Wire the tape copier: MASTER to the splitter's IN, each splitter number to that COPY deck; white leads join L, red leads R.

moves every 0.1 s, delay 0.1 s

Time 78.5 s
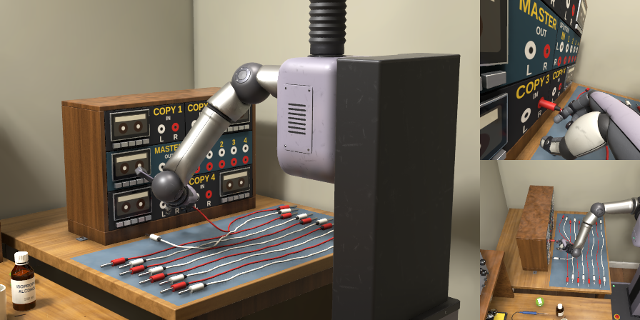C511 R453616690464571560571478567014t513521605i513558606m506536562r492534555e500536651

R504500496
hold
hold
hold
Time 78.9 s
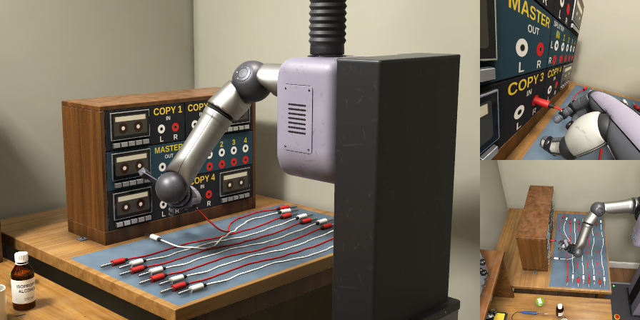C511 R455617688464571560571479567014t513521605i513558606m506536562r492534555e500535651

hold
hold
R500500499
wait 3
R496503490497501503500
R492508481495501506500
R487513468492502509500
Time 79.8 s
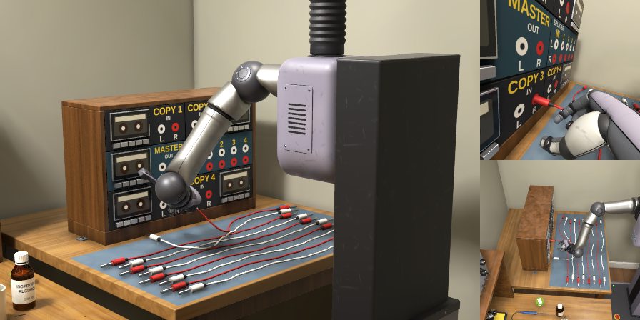C511 R454617687464572560571480567014t513521605i513558606m506536562r492534555e500535651

R484516461490503511500
R484515462490503510500
R486513468491503509500
R491508479
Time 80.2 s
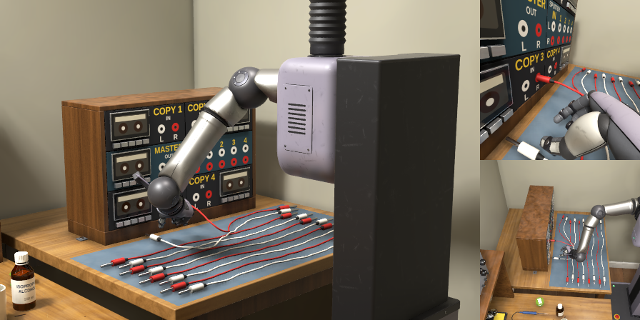C511 R449622676457573554575495566014t513521605i513558606m506536562r492534555e499538648

hold
hold
hold
hold
R498507503
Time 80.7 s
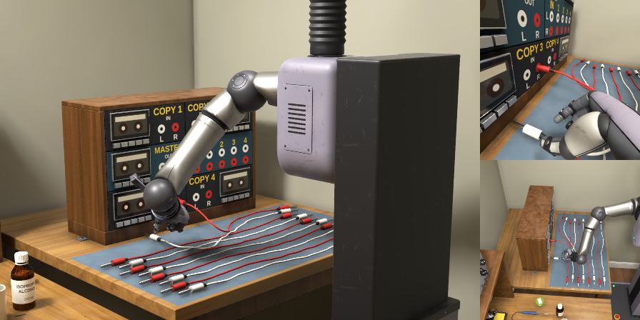C511 R447624672455573551576500565014t513521605i513558606m506536562r492534555e498540647

R495514507
R494520508
R494520506
R497515503
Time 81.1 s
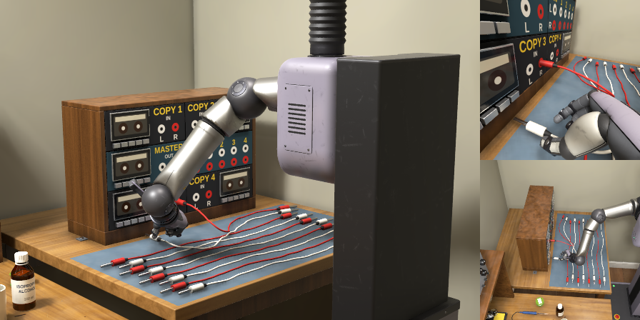C511 R446628674456573551576500565014t513521605i513558606m506536562r492534555e498544646

hold
hold
hold
hold
hold
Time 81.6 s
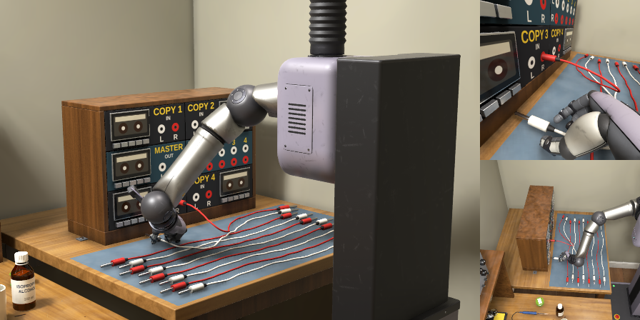C511 R445631674455573551576500566014t513521605i513558606m506536562r492534555e497547645

Rt499505500i500495500
Rt499506500i500494500
Ri500493500
Rt500506500i501493500
Rt499506500i501493500
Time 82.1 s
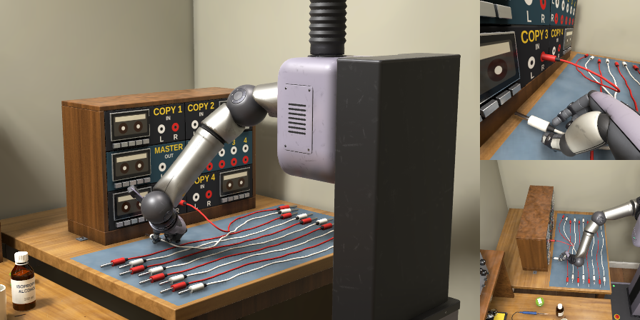C511 R445631674455573552576500565006t513526605i513552606m506536562r492534555e497547645

Rt499506499i501493499
Rt499507499i501493499
R500500500t499505499i501496499
Rt500511496i502489496m500501498r500500499
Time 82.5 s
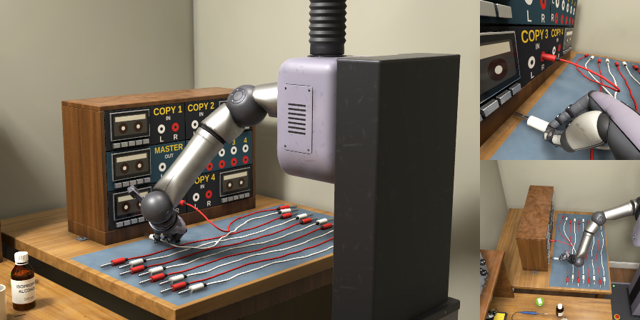C511 R445631674455573551576500566000t514530605i514547606m506536562r492534555e497547645

Rt501518493i503483492m500500497r500500497
R500498500i503482493
R501489499t500512496i502489496m500500497r500500498
R502478498t500510497i502490497r500500498
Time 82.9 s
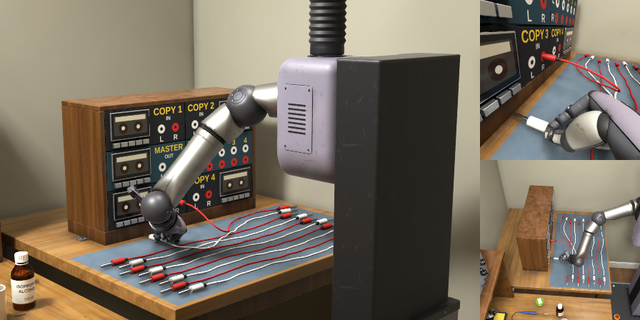C511 R445631674455573551576500566000t514531605i514545606m506536560r492534553e497547645

R508462493m500500497r500500498
R518452488501500499500r500500498
R535453483504499496500t500511497m500500497r500500498e507447511
R549460484507498492500t500513496i501487495r500500498e507453507
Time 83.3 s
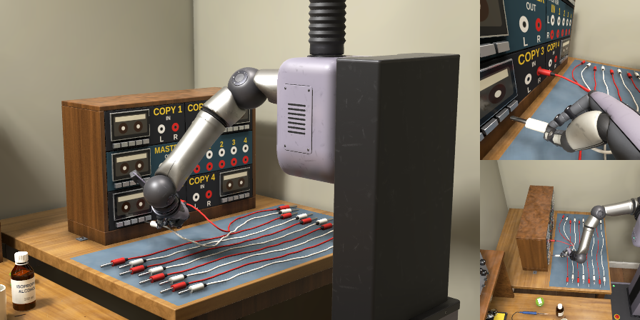C511 R448620672456573552575500566000t513530605i514546606m506536556r492534550e498538648

R548471501510497489500t501515495i502485494m500500498r500501498
R537480521512496488500t502517494i503483493m500501498
R515493534509497490500t502519493i503482492r500501499
R498505536t502517494i501484493r500501499
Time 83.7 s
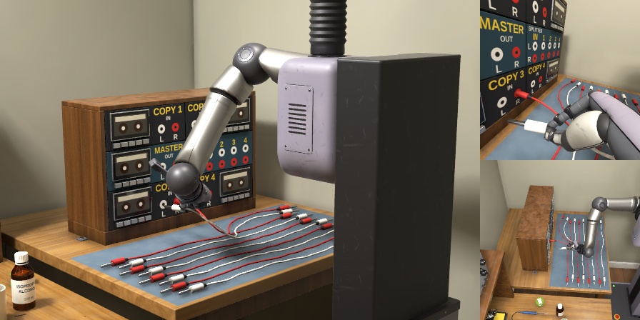C511 R462611673461572557572485568000t512531605i515545606m506537553r492535548e501525650

R487513531503500497500t501511496i500489496
R486514524i501489496r500501499
R490510515t502512496i502488496
R495505507t502511497i502489496
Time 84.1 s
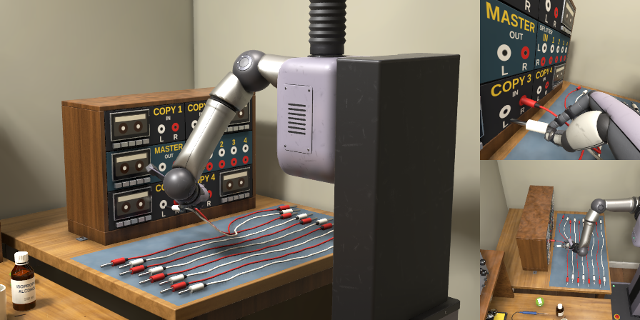C511 R459614683464572560571480567000t512531605i514546606m506537553r492536547e501529651

hold
Ri501489496
hold
hold
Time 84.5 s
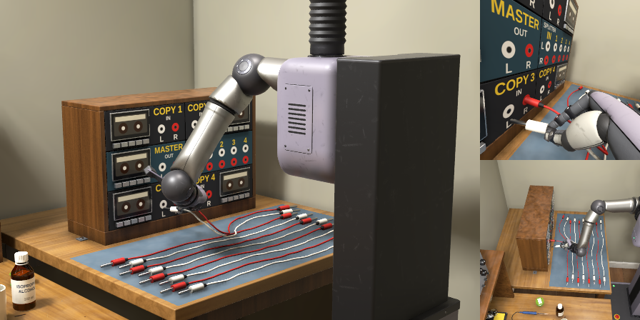C511 R458615684464571560571479567000t512531605i514546606m506537553r492536547e501531651

R500497502
R501496505
R501494507
R501495507
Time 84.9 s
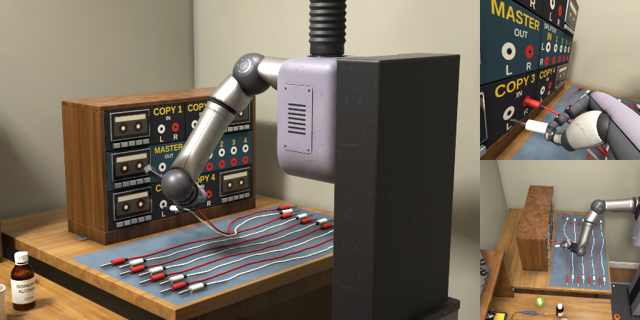C511 R458615685464571560571479567000t512531605i514546606m506537553r492536547e501531651

R501496505
hold
hold
hold
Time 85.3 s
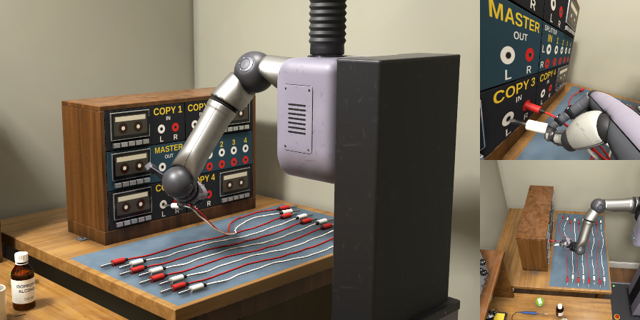C511 R459614687464571560571479567000t512531605i514546606m506537553r492536547e501530652

R498498502
R496498504
R493500503
R491502501
R490504499
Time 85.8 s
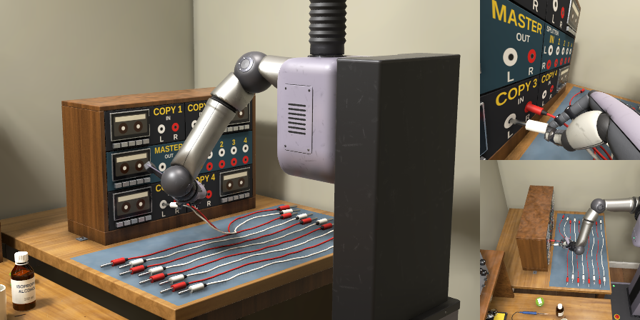C511 R458613688464571560571479567000t512531605i514546606m506537553r492536547e501530652

R489505500
R489504504
R489502507
Rt502514495i502486495
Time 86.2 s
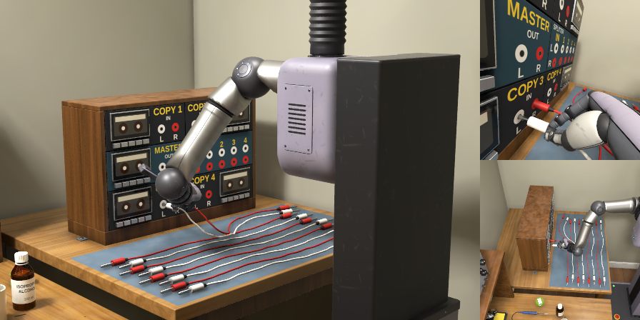C511 R454615688464572560571479567000t512531605i514546606m506537553r492536547e500533651

R493500507t502515495i502485494
R496500504500499500500t502517494i503483493
Rt503519493i504480492
Rt503520492i504479491
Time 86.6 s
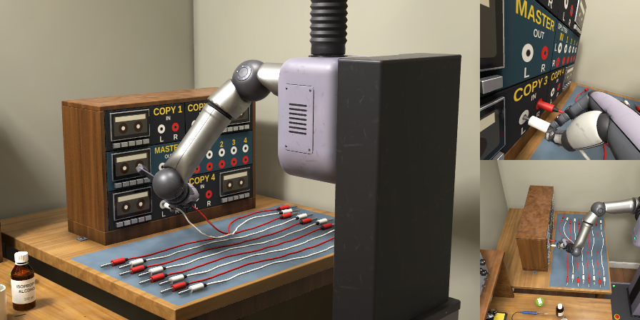C511 R453615690464572560571479567000t511531605i513546606m506537553r492536547e500535651

Rt503521491i504478490
R495500504
R492500507i504478490
R489500510
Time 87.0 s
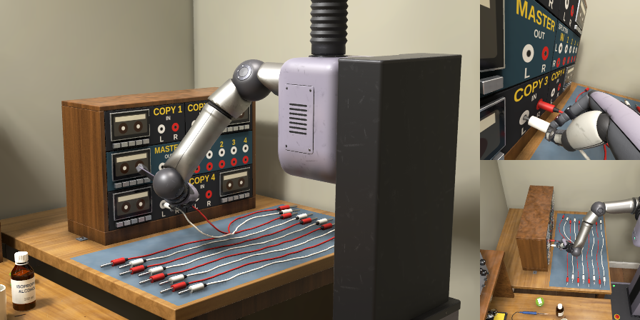C511 R453615690464572560571480568000t511532605i514546606m506537553r492536547e500534651

R487500513
R486500513
hold
R491501508
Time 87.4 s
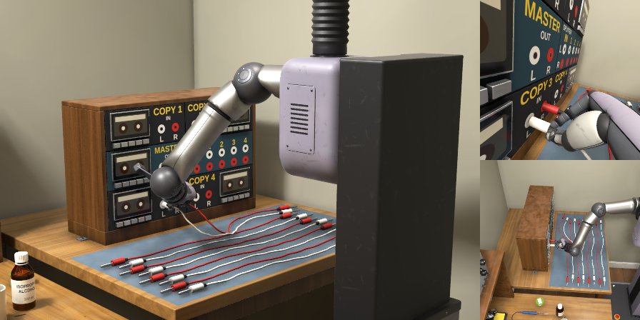C511 R451615692464572560571479567000t511532605i513546606m506537553r492536547e500536651

hold
hold
hold
R496501503t504518493i504480492r500500501
R499501500t503508497i502491496m500499504r500499504
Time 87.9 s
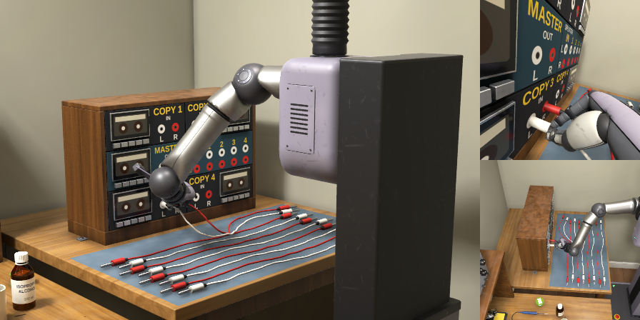C511 R451615692464572560571479567000t511532605i513546606m506537553r492536547e500537650

R500501499t502495500i500504499m500501506r500498506
R501499497t501491500i499509499m499500508r500500505
R505492491t501490500i499510499r500499505
R509483482500498500500t500494500i499509499m500499503
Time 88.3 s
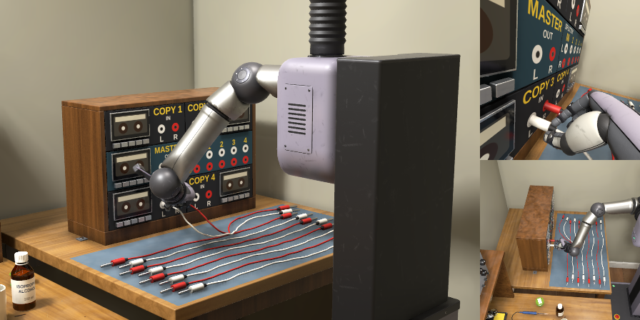C511 R451615692464572560571480568006t512526605i513552605m505537560r492535553e500536651

R509479470498489500500i500503500
R505480461497479500500i500500501
R498488458495469500500
R491496459494462500500t500501500
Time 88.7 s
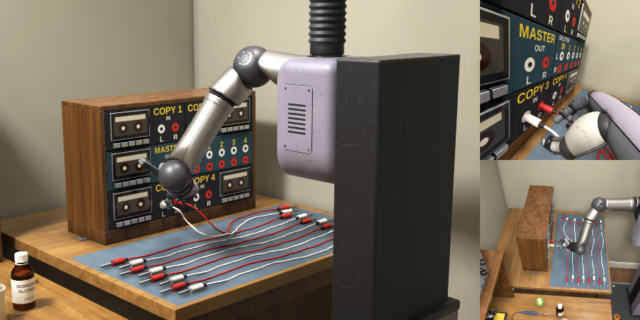C511 R453610683456573553561481577012t512522605i513557606m505537562r492534555e501527651

R486502462494459500500
R484505463494458500500
R483505464494458500500
R482505464494458500500
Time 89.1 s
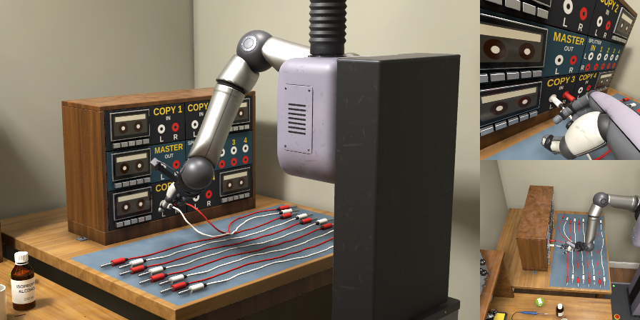C511 R448610670438575524522487597011t512523605i513557606m505536562r492534555e503519651

R482505464494458500500
R481505463493457500500
R481505463493457500500
R480507463493457500500
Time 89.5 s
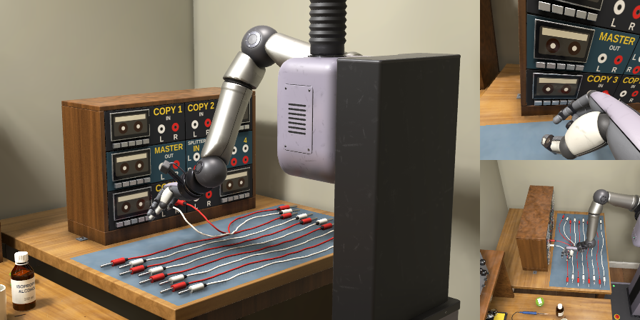C511 R441612657435575489476493597011t512523605i513556606m505536562r492534555e505516653

R479513463494459500500
R478520465495462500500
R482527473497473500500
R487530482
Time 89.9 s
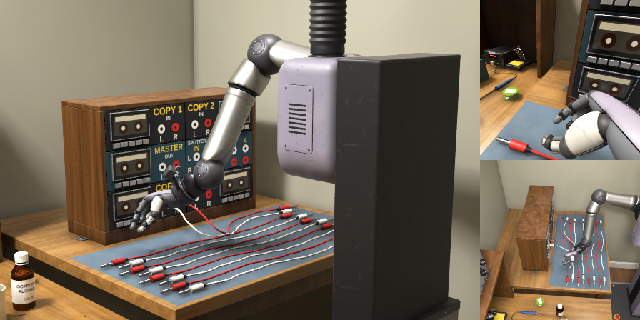C511 R435616645447574458437500578011t512523605i513556606m505536562r492534555e509521659

R492523490
hold
hold
hold
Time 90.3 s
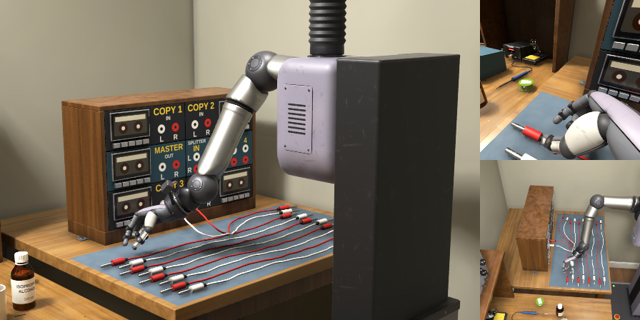C511 R432623641451573453431500572011t512523605i513556606m505536562r492534555e508530660

hold
R497505498
R494510496
R493515494
R494516494
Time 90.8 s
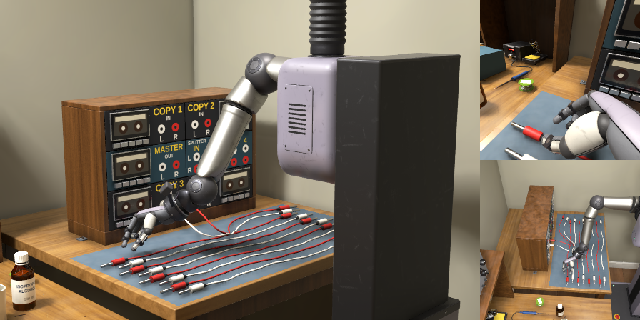C511 R432625641451573453431500572011t512523605i513556606m505536562r492534555e507532659

R496516495
R497513496
R499509497
hold
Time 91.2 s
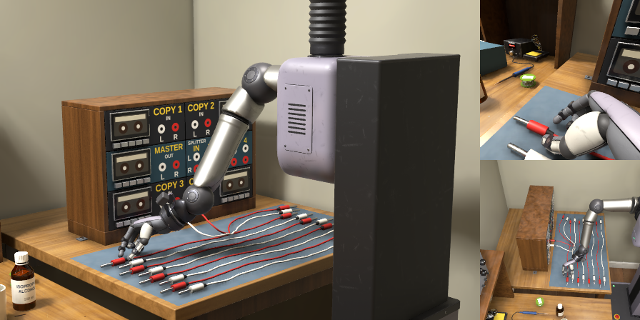C511 R430630640451573453431500572011t512523605i513556606m505536562r492534555e506537658

R500502499
hold
Rt500499500
Ri500499499
Rt500505500i501493500
Ri500494500
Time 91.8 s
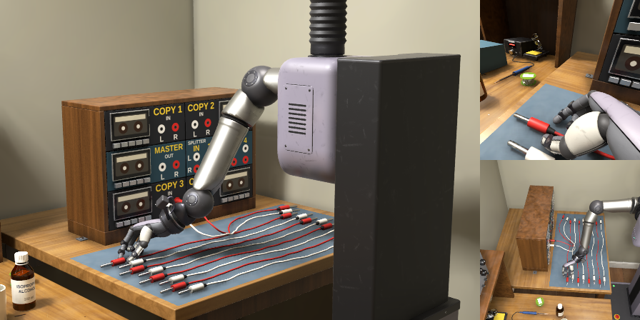C511 R430631639451573453431500572011t513523604i513556606m505536562r492534555e505538657

Ri500495500
Rt499505500i500493500
Rt499505500
Rt499505500i501492499
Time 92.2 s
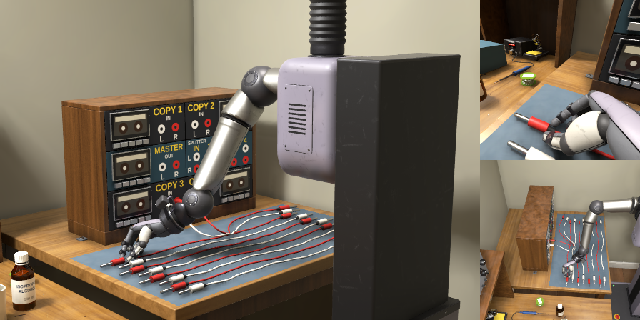C511 R430631640451573453431500572002t513528605i513550606m505536562r492534555e505538657

Rt500501500i501495499
Rt500508497i502489496r500500499
Rt501515494i503483493m500500497r500500497
Rt501520492i504480491
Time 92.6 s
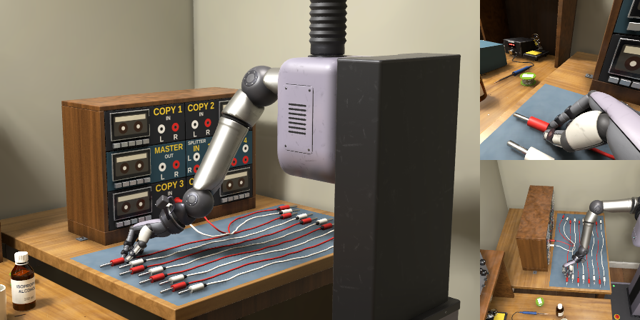C511 R430631640451573453431500572000t514530605i514546606m505536562r492534555e505538657

R500494499i503479491r500500498
R501483500m500500497r500500498
R504468504500502500500t501517493i503482492r500500498
R511454509499507500500t501512496i501488495m500500497r500500498
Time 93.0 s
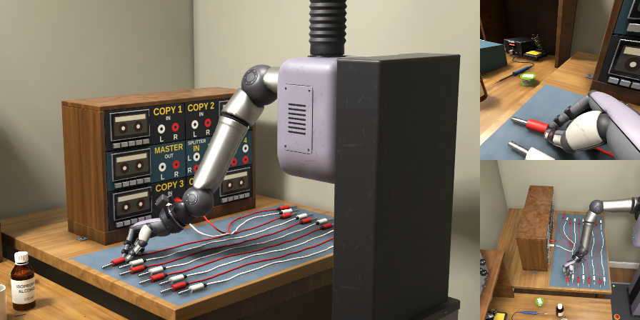C511 R430630640451573453431500572000t512530605i515544606m506537558r492534552e505537658

R518449515498515500500m500500497r500500498
R523454519496525501500t504511497i502490496r500500498
R527463521495532500500t504513496i503487494m500500498r500500498
R529471522494537500500t504514495i503486494m500501498r500501498
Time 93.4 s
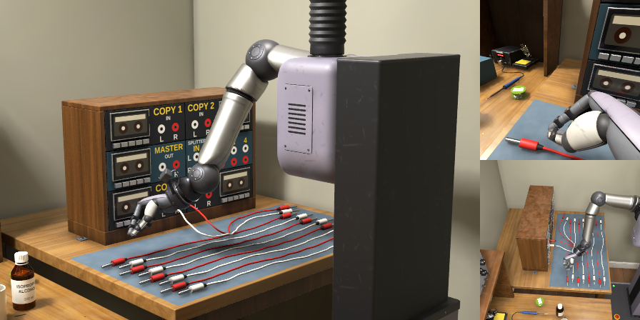C511 R434615644445572458441501581000t510534604i514541605m506537555r492534550e508522659

R532477525495539500500t504516494i503485493
R536481530495540500500t505518493i503484492
R542485537495539500500t504506499i500497499m500501498r500501499
R548489543494539500500t504500500i500502500m500500501r500501501
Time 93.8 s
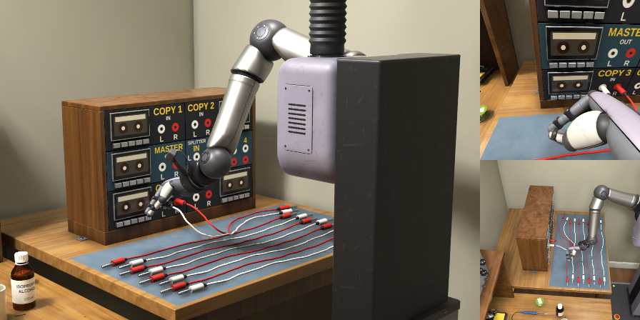C511 R443607652432570479478507597000t508536603i515539604m506538553r492535548e510512657

R554493549494537500500m500499504r500500503
R557497552495536500500i501500500m500499506r500499504
R559500555495533500500m500499505r500499504
R560502555496531500500m500500504
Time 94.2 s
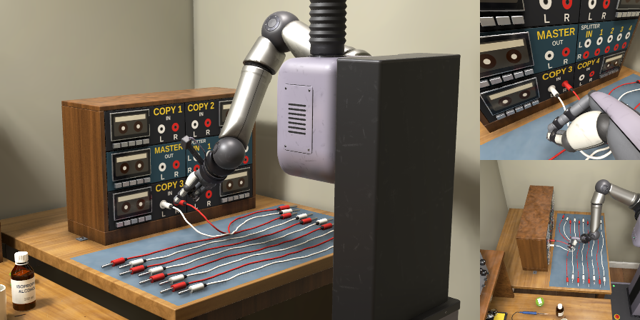C511 R459604668428569504519513597000t510533604i515540605m506537556r492535550e518508662

R560503556496529500500
R560504556496528499500t502504499i500499500m500500501
R556505556496527500500
R550508556496526500500t502505499m500500499
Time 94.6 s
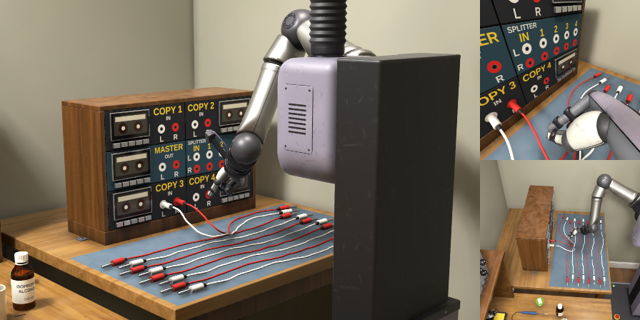C511 R478605687433570524549518585000t510533604i515541605m506537560r492535552e529507668

R533512551497521500500m500500498r500500499
R510516544498515499500
R492519534t502503499
R481518525i501497499m500500499r500500499
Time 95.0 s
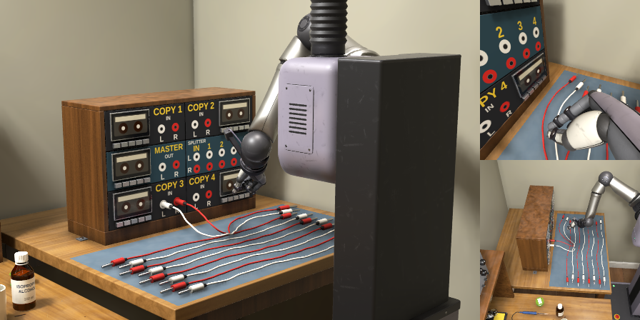C511 R491609704440571537569521570000t510534604i515542605m506537558r492535552e537510672

R482514516
hold
hold
hold
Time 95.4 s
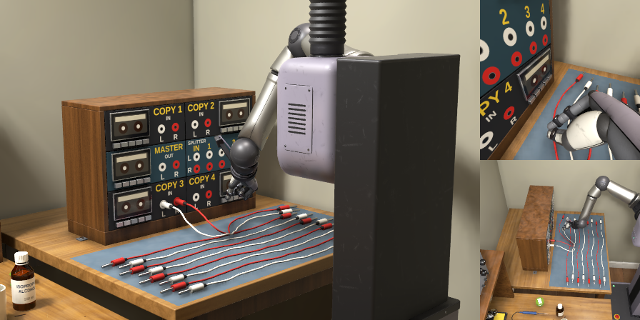C511 R486614711442572538571521567000t510534604i516542605m506537557r492535551e532515673

hold
R507491494i500498499
R513482488501499500500t501499500i499501500m500500501r500500501
R515472477501494501500t501492500i498509501m500500503r500499503
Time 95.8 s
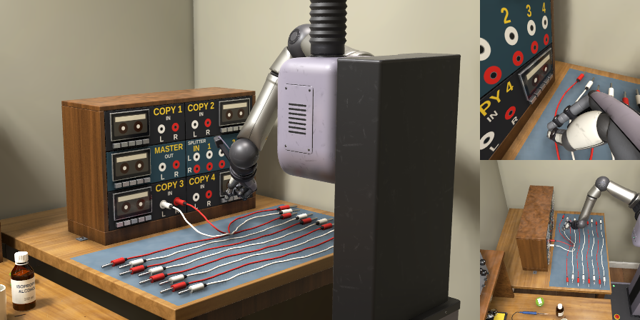C511 R486614711442572538571521568000t510534604i516542605m506537557r492535551e532515673

R510470466502487501500t501487500i498514501m500500505r500499504
R492479456503476500500i498513500
R473492451505468500500t501494500
R457502449506462500500
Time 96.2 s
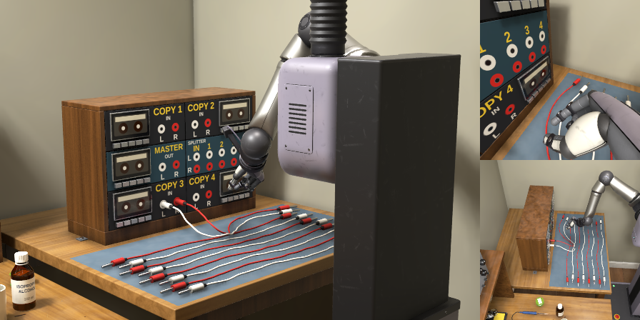C511 R489606702437571533562520576009t511524604i514554606m506537562r492534555e538507672

R450508449506459500500
R447509448506458500500i499500500
R448509448506457501500
R447508448506457501500
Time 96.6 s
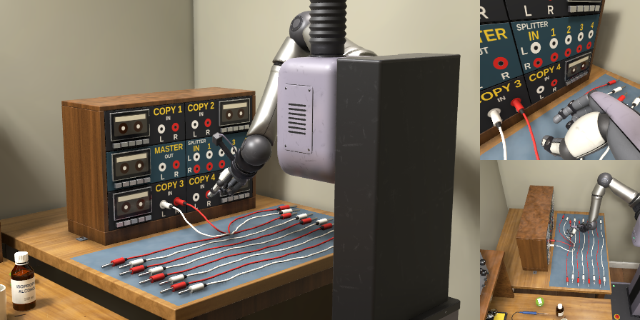C511 R475607686429570508525514596012t512522604i513557606m506537562r492534555e532509670

R447508448506457501500i500499500
R446509448506458500500
R446509449506458500500t501501501
R446509449506458500500
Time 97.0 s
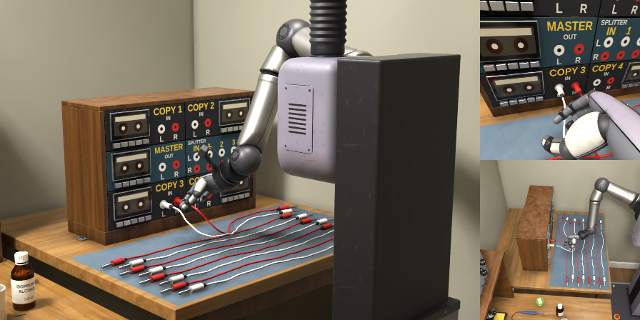C511 R458610669431570480479508597012t512522604i513556606m506537562r492534555e524513668

R446509449506458501500t500501500
R448515451506461501500
R453522455505466500500
R465529466503477500500
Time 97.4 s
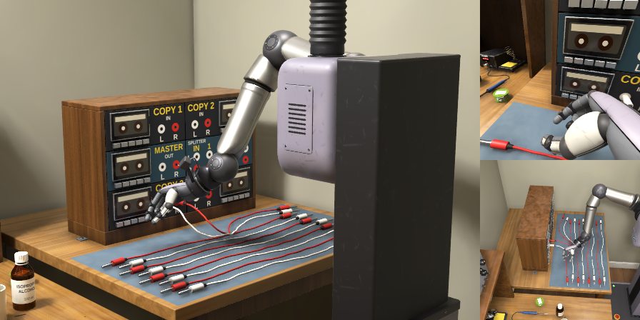C511 R441613652446572456438502578011t513523604i513556606m506537562r492534555e517520665

R478530478
R489522489
R496512495
R499504498
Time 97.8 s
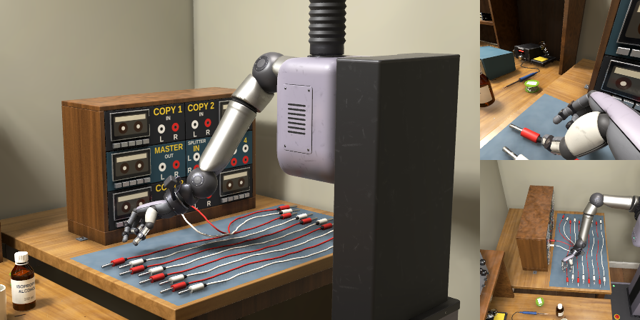C511 R432622643456573448423500564011t512523604i513556606m506537562r492534555e512532663

hold
hold
hold
R497507496501500500500
R494515493
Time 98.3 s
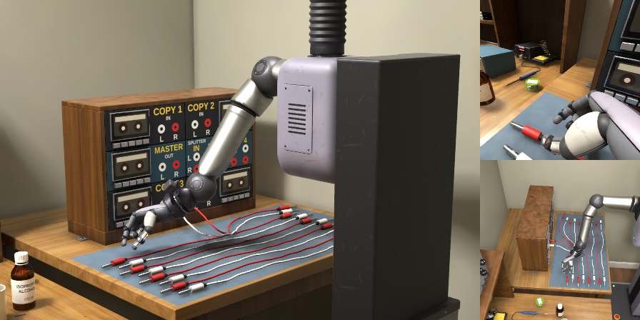C511 R432624642456573448423500564011t512523604i513556606m506537562r492534555e511533663

R493521491
R495521493
R497515495
hold
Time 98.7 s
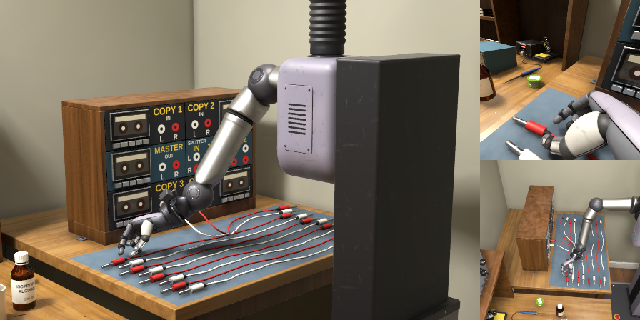C511 R430629640456573448423499564011t512523604i513556606m506537562r492534555e509538661

hold
hold
hold
Rt500503501i500495500
Ri500494500
